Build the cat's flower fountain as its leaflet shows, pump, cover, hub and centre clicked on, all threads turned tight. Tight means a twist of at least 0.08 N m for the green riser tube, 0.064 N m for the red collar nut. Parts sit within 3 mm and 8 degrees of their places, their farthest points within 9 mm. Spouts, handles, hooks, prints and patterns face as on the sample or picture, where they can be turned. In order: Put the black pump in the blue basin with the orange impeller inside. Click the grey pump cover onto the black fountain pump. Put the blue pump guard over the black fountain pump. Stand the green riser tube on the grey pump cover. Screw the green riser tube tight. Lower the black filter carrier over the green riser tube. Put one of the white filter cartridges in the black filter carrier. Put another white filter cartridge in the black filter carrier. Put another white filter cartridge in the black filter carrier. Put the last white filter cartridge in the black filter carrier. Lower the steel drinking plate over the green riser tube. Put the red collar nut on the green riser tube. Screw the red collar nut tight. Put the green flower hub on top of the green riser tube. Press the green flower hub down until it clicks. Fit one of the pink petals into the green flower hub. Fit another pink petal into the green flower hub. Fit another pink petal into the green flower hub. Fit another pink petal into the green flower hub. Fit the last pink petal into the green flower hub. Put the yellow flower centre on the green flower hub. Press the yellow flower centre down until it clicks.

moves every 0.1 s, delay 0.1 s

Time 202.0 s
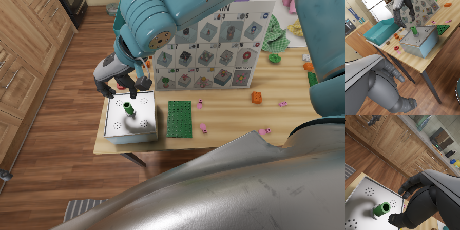C562 R464577315499600500401499514049t514515624i524579625m506579625e556513335 L407581252518598493471498404028t515483624i515423626m507457574e394507166

R481520538500502500500t501499500
R480529541500502500500e484519503
R479532543500503500500
R478532543
R478533543500502500500
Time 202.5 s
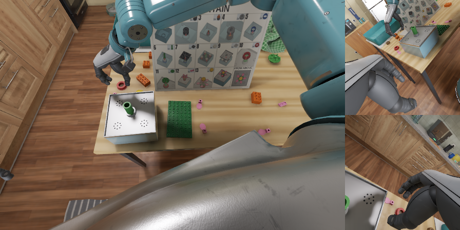C562 R453591337500600499402500518051t515514624i524580625m506579625e547524337 L407581252518598493471498404028t515483624i515423626m507457574e393507167

R479532543501503500500
R480531541501503500500
R485530530e476525495
R491528518
R496518508
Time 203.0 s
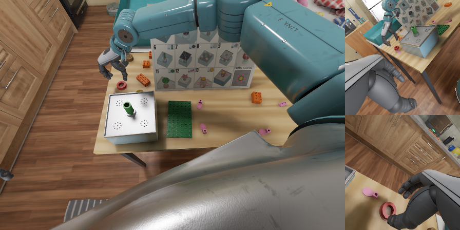C562 R445607354500600499402500521051t515514624i524580625m506579625e536538334 L407581252518598493471498404028t515483624i515423626m507457574e394507166

R498506503
hold
hold
R500508500
R500516500
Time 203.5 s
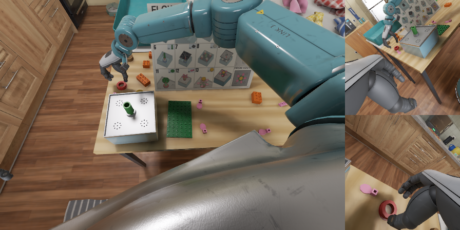C562 R444609355500600500402500521051t515514624i524580625m506579625e535540334 L407581252518598493471498404028t515483624i515423626m507457574e394507166

R500521500
R500520500
R500512500
hold
R500500500
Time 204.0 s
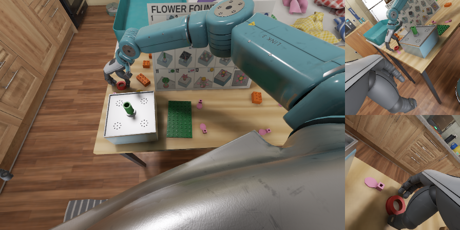C562 R444617355500600500402500521051t515514624i524580625m506579625e533545333 L407581252518598493471498404028t515483624i515423626m507457574e394507166

hold
Rt500503500i500497500m500497500
R500501500t500505500i500495500m500495500
R500502500t500505500
Rt500505500i500495500m500495500
Rt500504500i500495500m500495500
Rt500504500i500495500m500495500
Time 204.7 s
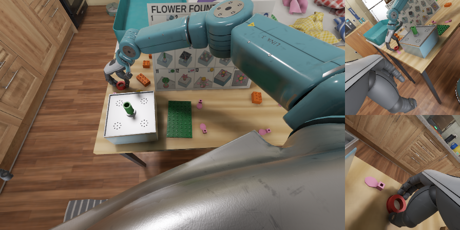C562 R444617355500600500402500521038t515520624i524573625m506573625e533545333 L407581252518598493471498404028t515483624i515423626m507457574e394507166

Rt499500500i500498500m500495500
Rt500499500i500501500m500498500
R500498500t500507499i500497499m500498499
R500488500t501515497i499494499m500496498
R500475500
R501464497500499500500i499494499m500494498e505475505
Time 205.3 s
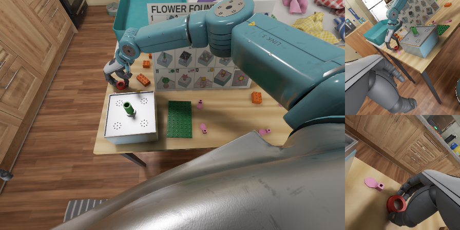C562 R444614355500600500402500521035t515521624i524572625m506570625e534542334 L407581252518598493471498404028t515483624i515423626m507457574e394507166

R503460493500497500500i500493499
R507464483500492500500
R510471473500487500500m500493498
R512473467500484500500t501513497i499492498
R514473464499482499500t501515497m500492498
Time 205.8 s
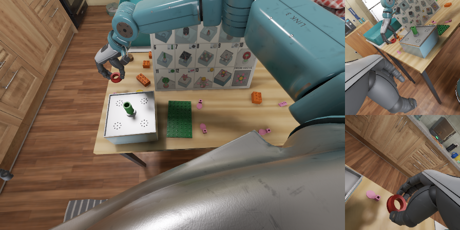C562 R447596346500600501400500507034t515522624i524571625m506570625e542532336 L407581252518598493471498404028t515483624i515423626m507457574e393507166

R514472463499481500500t501517496i498491498e516486502
R515472462499481500500
R514472462500481500500
R514473462500481499500
R514472463499482499500
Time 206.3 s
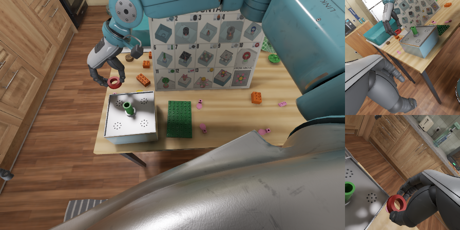C562 R455582327500600501403500474034t515522624i524571625m506570625e549526337 L407581252518598493471498404028t515483624i515423626m507457574e393508167

R514475464499483500500e504489499
R512486469499484500500
R510500475499487500500
R506515483499491500500
R503522491500495500500
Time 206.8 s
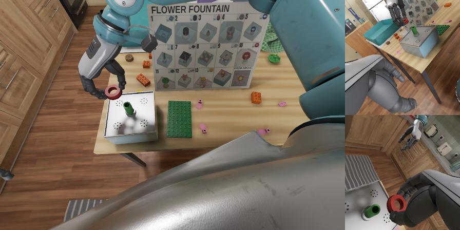C562 R461575311500600500414500449034t515522624i524571625m506570625e551525337 L407581252518598493471498404028t515483624i515423626m507457574e393508167

R501516495
R501506498
hold
R500500501
hold
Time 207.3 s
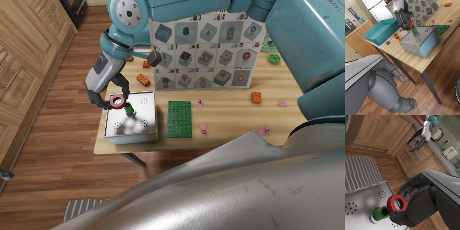C562 R462580309500600500416500446034t515522624i524571625m506570625e551527337 L407581252518598493471498404028t515483624i515423626m507457574e393508167

R501501500
R504502500
R505502501
R505502501
R505502500499500499500
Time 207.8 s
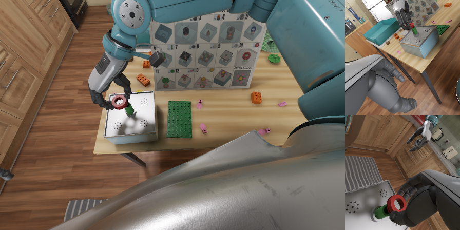C562 R463581309500600500416500446034t515522624i524571625m506570625e552528338 L407581252518598493471498404028t515483624i515423626m507457574e393508167

R505503500
R505502500
R505502501
R505502501
R505502500
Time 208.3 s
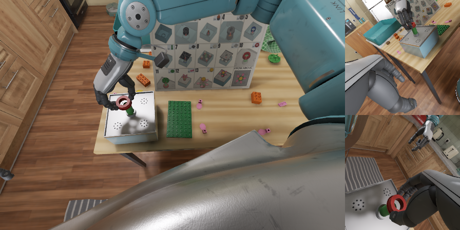C562 R466582309500600499416500446034t515522624i524571625m506570625e555529338 L407581252518598493471498404028t515483624i515423626m507457574e393508167

R502502499502500497500
R499501499503500495500
R497500498504500494500
R497501498504500494500t502517496m500492497e486487498
R498502499503500496500
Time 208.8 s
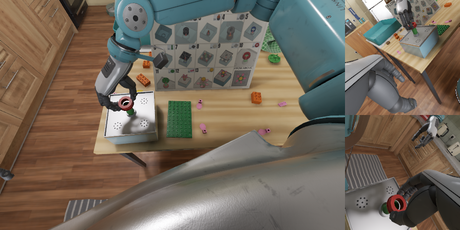C562 R466583309507600504416508446034t515522624i524571625m506570625e550525337 L407581252518598493471498404028t515483624i515423626m507457574e393508167

R500504500
hold
R502502501
hold
R502500501
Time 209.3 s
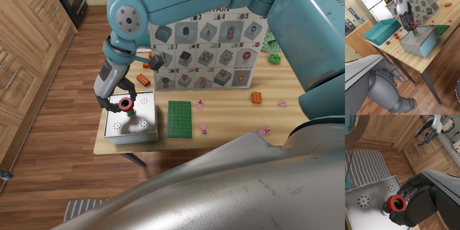C562 R466584309510599505416511446034t516522624i524571625m506570625e550524337 L407581252518598493471498404028t515483624i515423626m507457574e394507166

R503500502498500502500
R503500502496500505500
R503501502496500506500
R502501501496500506500t501515497m499491497
R501503501
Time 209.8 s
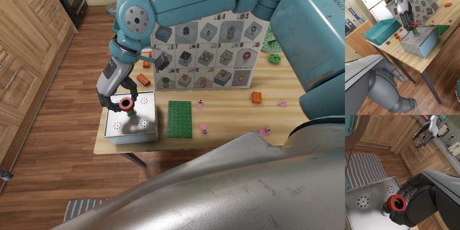C562 R467584309503600501416503446033t516523624i524572625m506570625e555528338 L407581252518598493471498404028t515483624i515423626m507457574e394507166

R501505500499500502500
R500506500
R500506500
R500506500
R500507500
